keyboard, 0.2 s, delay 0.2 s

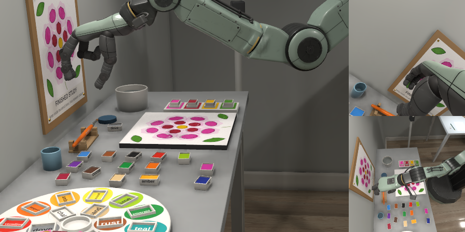R -215 255 1184, -31 95 6, -93 -31 20, 50, tips 19 22 149, 30 91 150, 8 91 150, -13 49 80. Camera 425, -2 29 96, 100 5 0

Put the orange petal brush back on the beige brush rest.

esc
